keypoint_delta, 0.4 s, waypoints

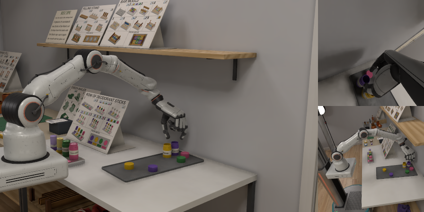R 86 522 1926, 3 100 -1, 97 -3 -26, 30, tips 22 31 176, 22 102 178, 9 62 105, -14 57 94, -30 55 84. Base. Camera 626, 0 19 98, 100 -1 0

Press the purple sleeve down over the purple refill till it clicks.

R500546500496499501505499498t500500500i500499500m500500500r500500500l500500500 B500500500
